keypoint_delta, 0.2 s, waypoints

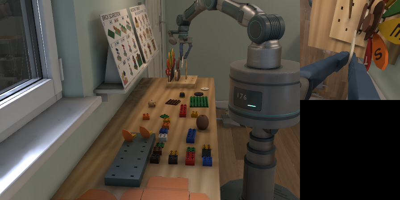R 201 433 2163, -4 99 -13, -98 -1 21, 4. Base. Camera 569, -1 31 95, 100 4 0

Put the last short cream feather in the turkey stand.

R487511502497501501506501499 B500500500
